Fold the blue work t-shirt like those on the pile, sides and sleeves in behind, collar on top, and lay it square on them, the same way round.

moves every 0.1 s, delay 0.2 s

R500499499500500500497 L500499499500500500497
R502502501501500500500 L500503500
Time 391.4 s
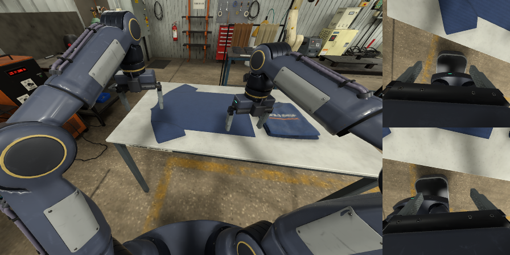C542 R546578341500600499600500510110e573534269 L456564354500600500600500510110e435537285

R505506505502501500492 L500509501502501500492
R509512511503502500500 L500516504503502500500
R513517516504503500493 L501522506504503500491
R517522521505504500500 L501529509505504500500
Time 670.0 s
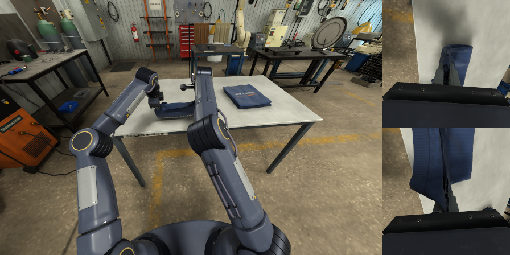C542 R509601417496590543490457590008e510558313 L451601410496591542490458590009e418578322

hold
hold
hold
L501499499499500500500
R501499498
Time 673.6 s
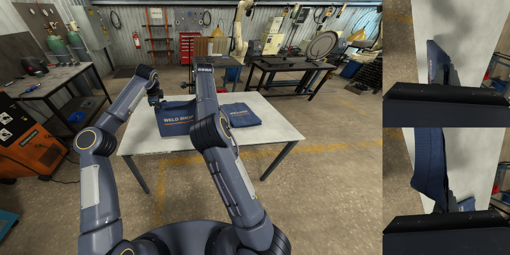C542 R509599417495591542490458590008e511559315 L451599410496591540490459591009e421577323

R501481498e499480501 L500482498e499481501
R500486498e499485502 L501487499e499486501
R500491499e500492502 L501491499e500492501
Re501499502
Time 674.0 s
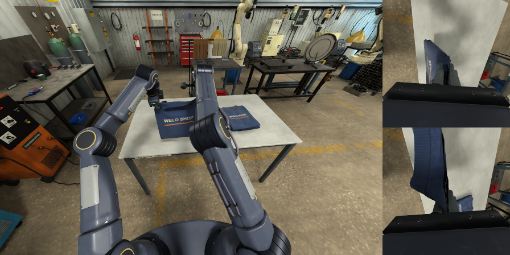C542 R509600417495591542490458590008e511558315 L451601410495591540490459591009e420577323

hold
hold
hold
hold
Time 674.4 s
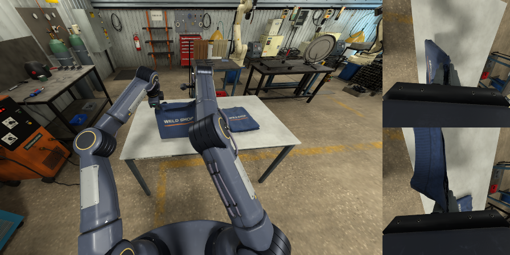C542 R509601417495591542490458590008e511559314 L451601410495591540490460591009e420578323

hold
hold
hold
hold
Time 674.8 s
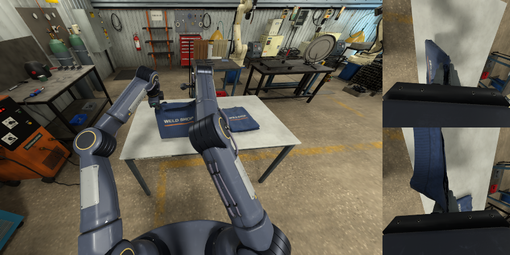C542 R509601417495591542490458590008e511559314 L451601410495591540490460591009e420578323

hold
R501499495 L501499496
R501499491498500499500 L501499492499500500500
R502498487497500499500 L501498487498500500500
R503499483497500500500 L502498484497500499500
